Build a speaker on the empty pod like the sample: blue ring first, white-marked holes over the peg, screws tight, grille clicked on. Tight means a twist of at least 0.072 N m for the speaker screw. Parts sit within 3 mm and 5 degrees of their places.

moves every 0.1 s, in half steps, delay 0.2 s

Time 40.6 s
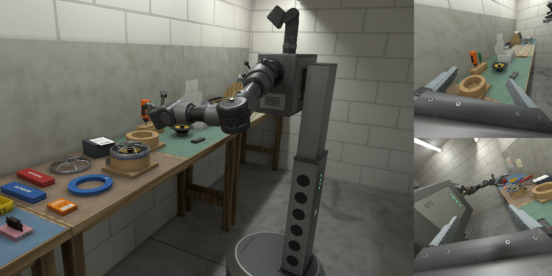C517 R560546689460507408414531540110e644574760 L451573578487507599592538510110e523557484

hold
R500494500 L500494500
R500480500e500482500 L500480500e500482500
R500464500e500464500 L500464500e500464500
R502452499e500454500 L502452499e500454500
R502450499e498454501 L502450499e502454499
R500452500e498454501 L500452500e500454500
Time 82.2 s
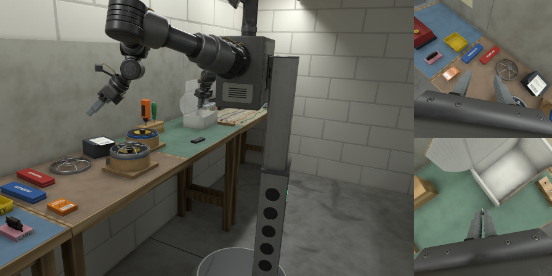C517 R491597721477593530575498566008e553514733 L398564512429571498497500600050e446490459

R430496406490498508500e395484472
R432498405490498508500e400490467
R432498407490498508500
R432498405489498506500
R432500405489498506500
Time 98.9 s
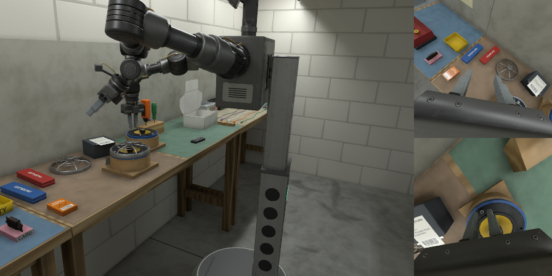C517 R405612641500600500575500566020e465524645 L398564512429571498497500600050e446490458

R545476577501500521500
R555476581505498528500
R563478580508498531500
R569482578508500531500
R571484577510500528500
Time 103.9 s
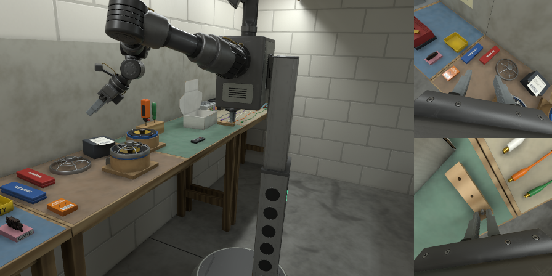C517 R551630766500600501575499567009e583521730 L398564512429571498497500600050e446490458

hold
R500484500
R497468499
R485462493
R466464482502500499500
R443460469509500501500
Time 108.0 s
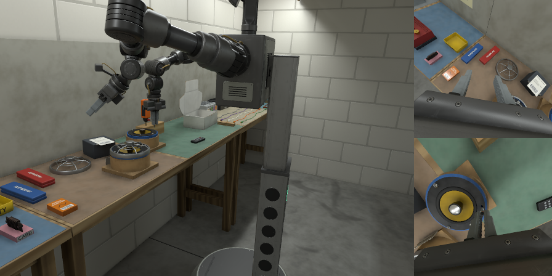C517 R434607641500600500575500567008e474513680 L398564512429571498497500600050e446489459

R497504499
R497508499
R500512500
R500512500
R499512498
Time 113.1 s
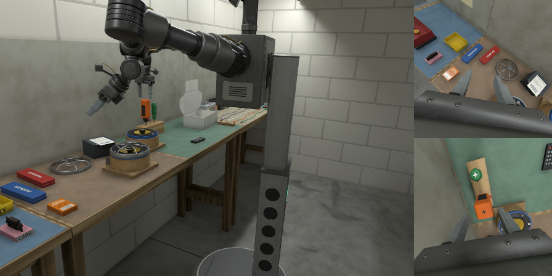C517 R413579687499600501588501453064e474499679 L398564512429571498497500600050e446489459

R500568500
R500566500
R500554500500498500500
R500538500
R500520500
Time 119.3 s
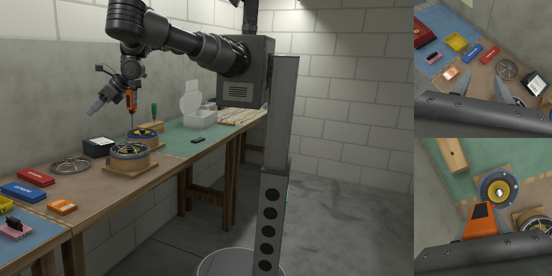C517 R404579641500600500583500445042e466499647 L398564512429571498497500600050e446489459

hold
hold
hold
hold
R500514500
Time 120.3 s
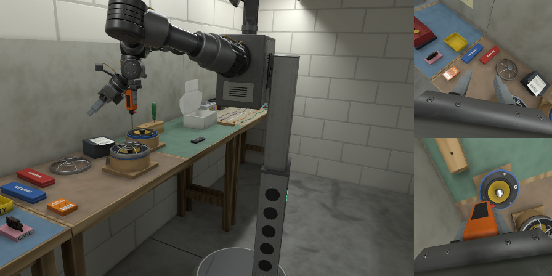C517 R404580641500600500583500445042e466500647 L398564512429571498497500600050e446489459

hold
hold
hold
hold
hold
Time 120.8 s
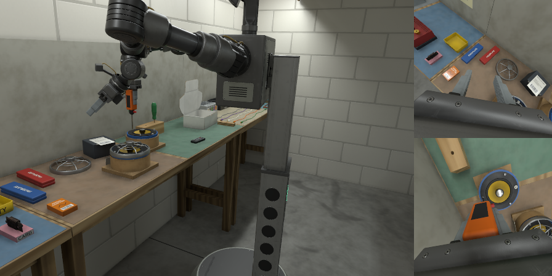C517 R404580641500600500584500446042e466500647 L398564512429571498497500600050e446489459

R500514500
hold
R501514502499506498500
hold
hold
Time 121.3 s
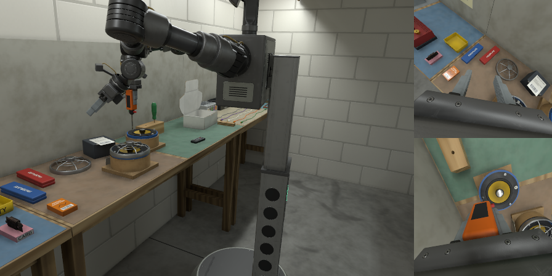C517 R404580641500600500584500446042e466500647 L398564512429571498497500600050e446489459

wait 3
R502506499499500498500
R502498499499496498500
R502486499499496498500
R504476494
R515466476
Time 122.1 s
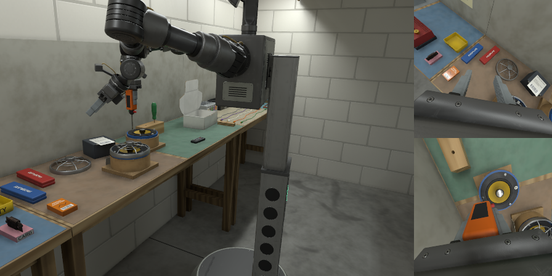C517 R404580641501600500585499447042e466499647 L398564512429571498497500600050e446489459

R529468454501502502500
R539474434501504502500e511458520
R544482424500506500500e509462508
R548486422499506498500e506472500
R545490428499506498500e506476494
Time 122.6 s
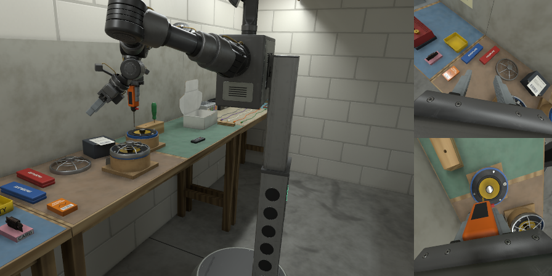C517 R410573630500600500584500446042e467492650 L398564512429571498497500600050e446489459

R536496445499504498500e506482492
R524502466499502498500e504488492
R512502485
hold
hold
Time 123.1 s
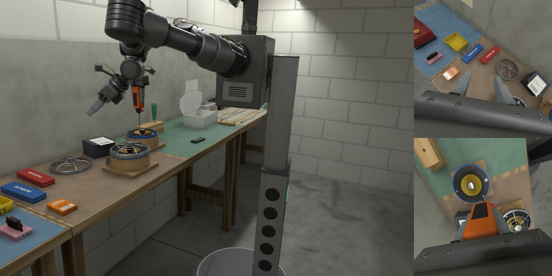C517 R419572616501600500582499443042e469487648 L398564512429571498497500600050e446489459

hold
R503500501
R503512501498498501500
R503526501499496503500
R503530503501496502500
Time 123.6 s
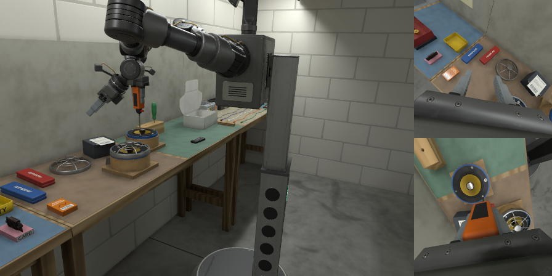C517 R419573616501600500582499443042e469487648 L398564512429571498497500600050e446489459

R503526501
R500520500
R500516500
hold
R500512500
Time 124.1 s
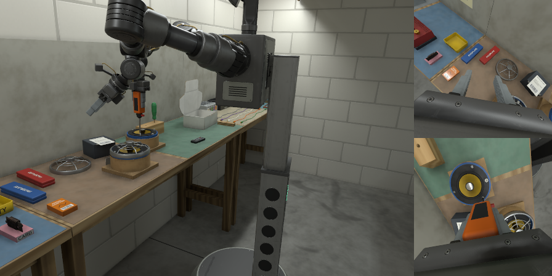C517 R419579617500600500583500445042e468490650 L398564512429571498497500600050e446489459

hold
hold
R500512500
hold
hold
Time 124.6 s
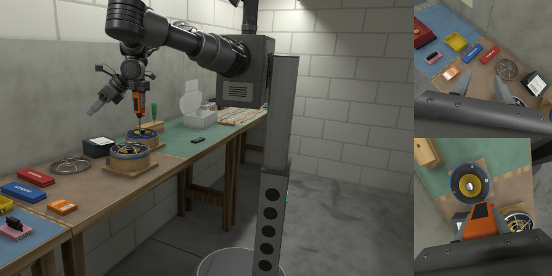C517 R419579616500600500583500445042e468490650 L398564512429571498497500600050e446489459

hold
hold
hold
hold
R500512500
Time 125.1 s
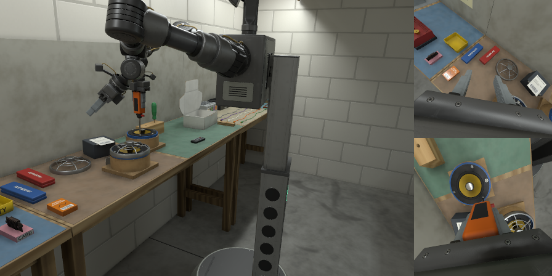C517 R419579616500600500583500445042e468490650 L398564512429571498497500600050e446489459

hold
hold
hold
hold
hold
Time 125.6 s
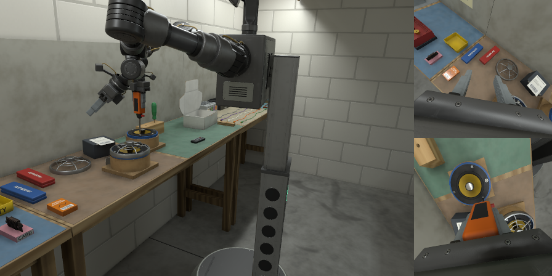C517 R419579616500600500583500445042e468491650 L398564512429571498497500600050e446489459

R500512500
hold
hold
hold
hold
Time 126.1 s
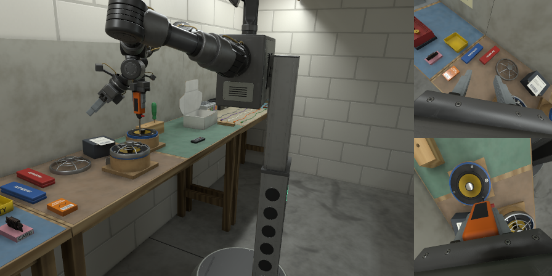C517 R419579616500600500583500445042e468491650 L398564512429571498497500600050e446489459

R500512500
hold
hold
hold
hold
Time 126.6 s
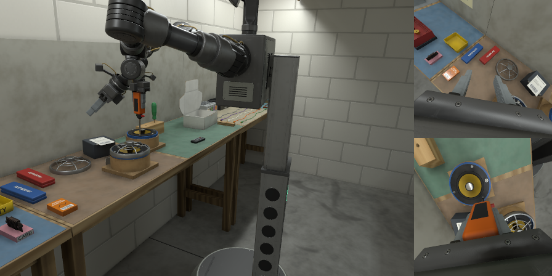C517 R419580616500600500583500445042e468491650 L398564512429571498497500600050e446489459

R500512500
hold
hold
R500512500
hold
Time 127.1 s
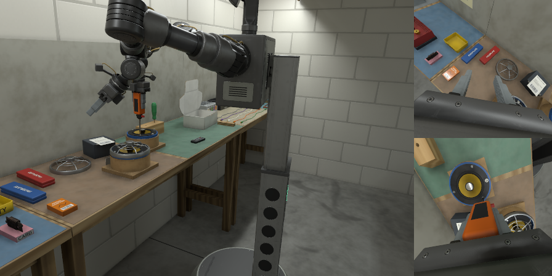C517 R419580616500600500583500445042e468491650 L398564512429571498497500600050e446489459

hold
hold
hold
hold
R500510500497504499500
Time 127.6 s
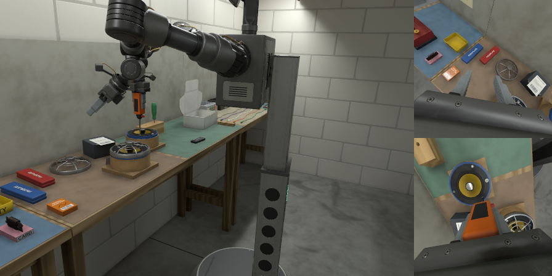C517 R419580616500600500584500446042e468491649 L398564512429571498497500600050e446489459

hold
R500512500
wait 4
R500504500497500499500
R500496500497496499500
R501484502499496498500
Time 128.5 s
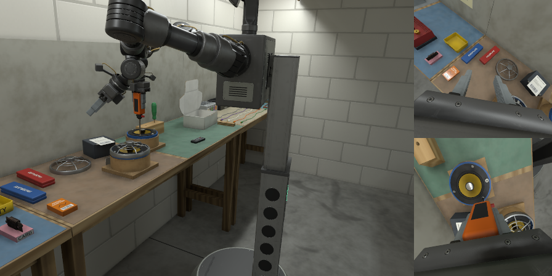C517 R419580616500600500584500446042e468491650 L398564512429571498497500600050e446489459

R502472506
R508460525
R519462544499502503500
R533468565499506503500
R542476581500506500500
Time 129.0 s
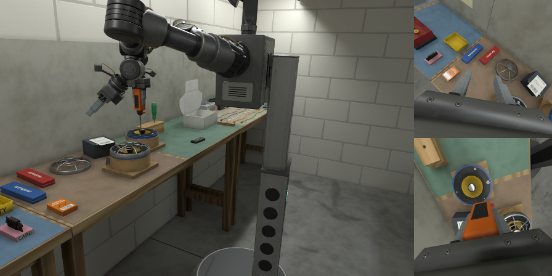C517 R420575620501600500585499448042e469488652 L398564512429571498497500600050e446489459

R549488581499504498500e534480586
R547498570499504498500e533488578
R538506550e524500557
R526512531e514506535
R511508513e505504513
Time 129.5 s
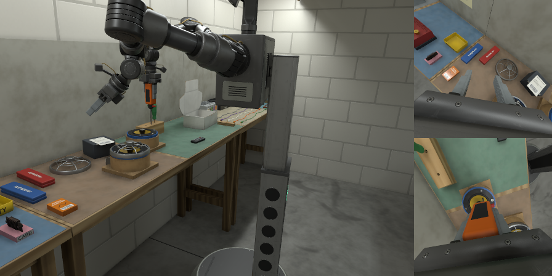C517 R431571639500600499583499444042e477482673 L398564512429571498497500600050e446489459

R504502505499500498500e501500504
hold
hold
hold
hold
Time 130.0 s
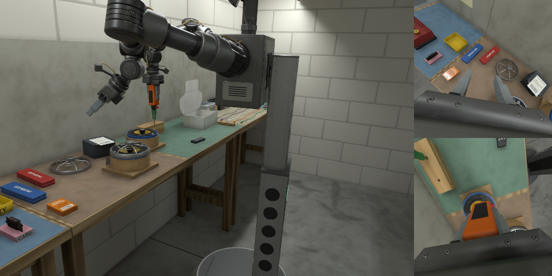C517 R433573642501600499583498444042e479483678 L398564512429571498497500600050e446489459

hold
hold
R502498499
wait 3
R500504500
R496518501503500501500
R496528501
R498528501
R500522500
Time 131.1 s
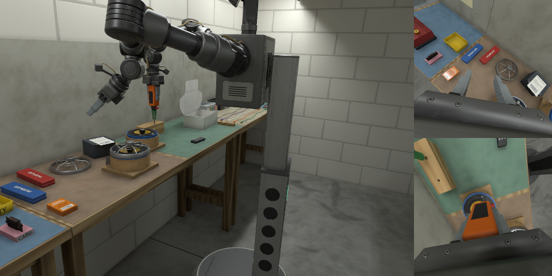C517 R433575642501600500583499444042e478484678 L398564512429571498497500600050e446489459

R500516500
R502516499
hold
R500512500
hold
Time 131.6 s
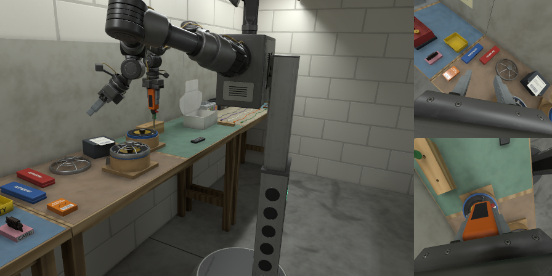C517 R433579642500600501583500444042e477487678 L398564512429571498497500600050e446489459

hold
R500512500
hold
hold
hold
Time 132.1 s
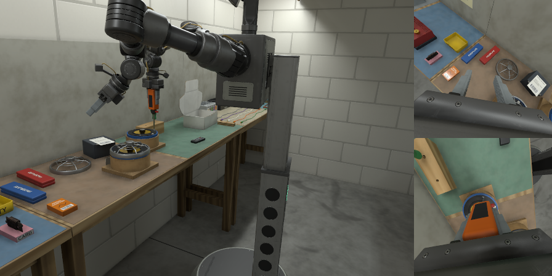C517 R433579642501600501583500444042e477487678 L398564512429571498497500600050e446489459

hold
R500512500
hold
hold
hold
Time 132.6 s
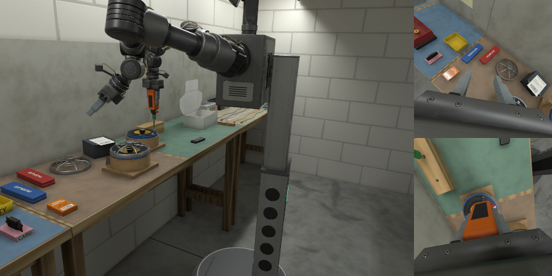C517 R433579642501600501583500444042e477487678 L398564512429571498497500600050e446489459

hold
R500512500
hold
hold
hold
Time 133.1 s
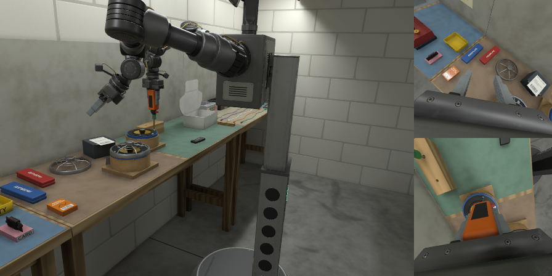C517 R433579642501600501583500444042e477488678 L398564512429571498497500600050e446489459

R500512500
hold
hold
R500512500
hold
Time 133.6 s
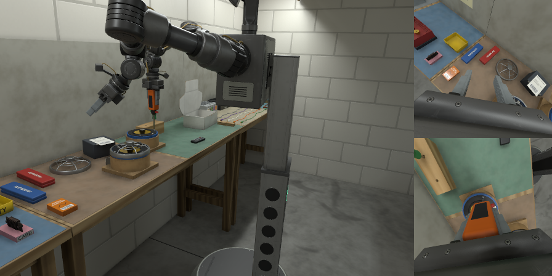C517 R433579642501600501583500444042e477488678 L398564512429571498497500600050e446489459

hold
R500512500
hold
hold
R500512500
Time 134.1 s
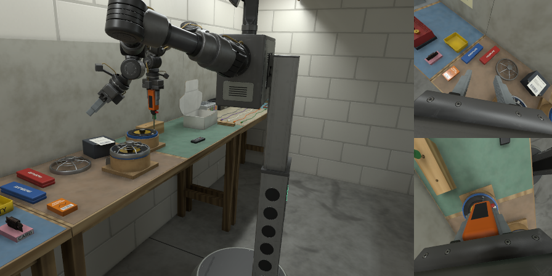C517 R433580642501600501583500444042e477488678 L398564512429571498497500600050e446489459

hold
R500512500
hold
hold
hold
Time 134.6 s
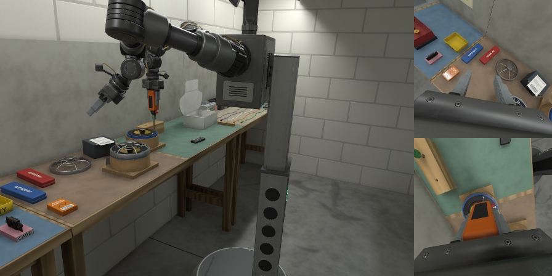C517 R433580642501600501583500444042e477488678 L398564512429571498497500600050e446489459

hold
hold
hold
hold
hold
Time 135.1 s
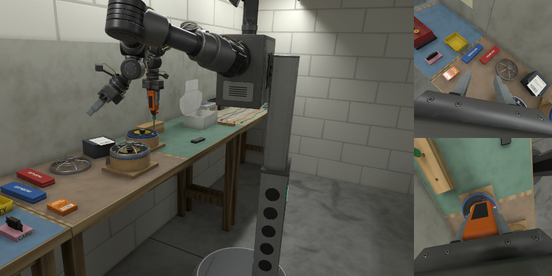C517 R433580642501600501584500446042e477488678 L398564512429571498497500600050e446489459

hold
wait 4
R500504500500500500500
R501496502500496500500
R498484505500496500500
R493476511
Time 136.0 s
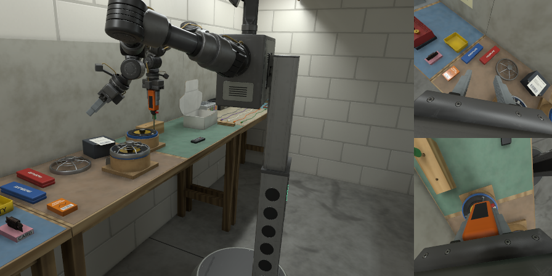C517 R433580642500600501584500446042e477488678 L398564512429571498497500600050e446489459

R481476532501498502500
R470488555501498502500
R458494580499498504500
R449498600500498506500
R452498607501496504500
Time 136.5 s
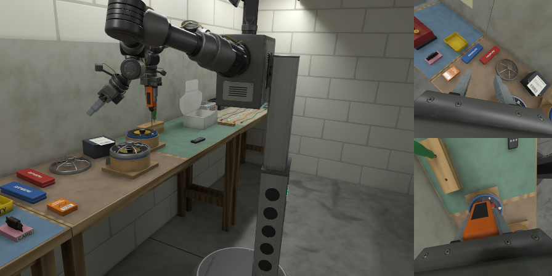C517 R428576650500600500586500448042e478486679 L398564512429571498497500600050e446489459

R459500609502496499500
R468502604501496497500
R472508598499498496500
R479514575
R487516549502498499500
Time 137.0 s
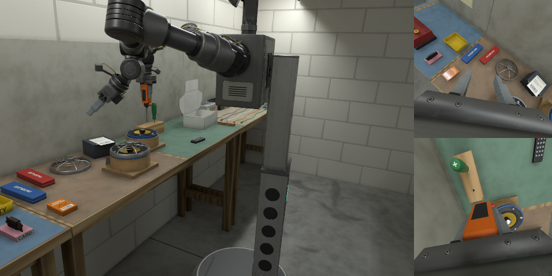C517 R417577678500600500587500451042e478490682 L398564512429571498497500600050e446489459

R495512523502498499500
R500502506
hold
hold
hold
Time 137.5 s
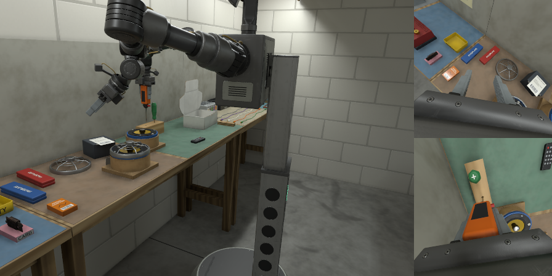C517 R414580688501600500588499452042e475496679 L398564512429571498497500600050e446489459

hold
hold
R500500500
hold
hold
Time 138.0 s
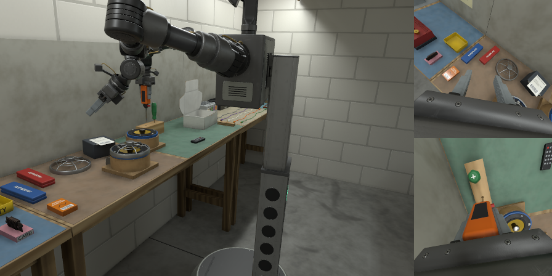C517 R414580688501600500588499452042e475496679 L398564512429571498497500600050e446489459

hold
R497508497
R496518493500498500500
R496526495
R497528499
R500536500
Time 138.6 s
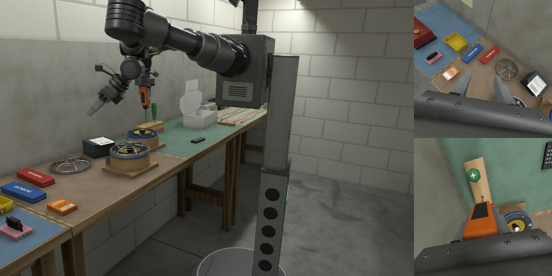C517 R413583687501600500588499452042e474498678 L398564512429571498497500600050e446489459

R502542499e496538499
R502550499e496546499
R502570499
R499588503
R496558506497500497500
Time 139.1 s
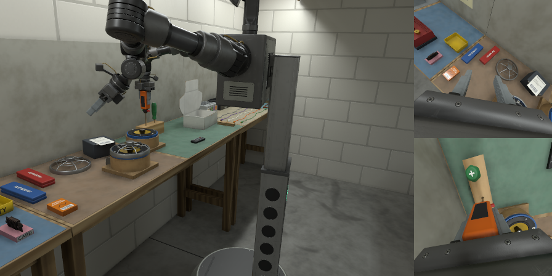C517 R413588687500600501588500452042e473504677 L399563511429571498497500600050e446489459

R499522503
hold
hold
hold
hold
